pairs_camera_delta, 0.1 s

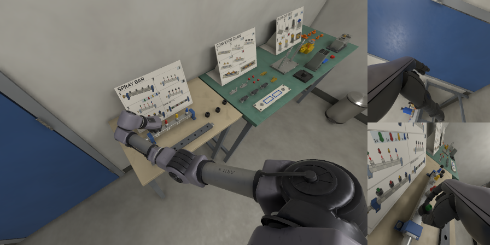R -161 36 837, -1 55 83, 83 -47 32, 14, tips 13 27 124, 22 67 125, 5 45 63, -12 42 56, -28 39 51. L -500 541 511, -67 56 50, 66 75 3, 96, tips 15 12 123, 26 -105 124, 5 -106 125, -16 -106 122, -40 -102 103. Base. Head -53 56. Camera 1655, 0 -56 -83

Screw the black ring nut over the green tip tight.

R: position x=+1 y=+0 z=-1 rotation rx=-0.2 ry=+4.5 rz=+5.4 grip=-14 thumb thumb_x=+4 thumb_y=+10 thumb_z=-2 index index_x=-1 index_y=-9 index_z=-2 middle middle_x=+0 middle_y=+0 middle_z=+0 ring ring_x=+0 ring_y=+1 ring_z=+0 little little_x=+0 little_y=+1 little_z=-1 | L: rotation rx=+0.0 ry=+0.1 rz=+0.0 | base forward=+0 left=+0 turn_left=+0.0
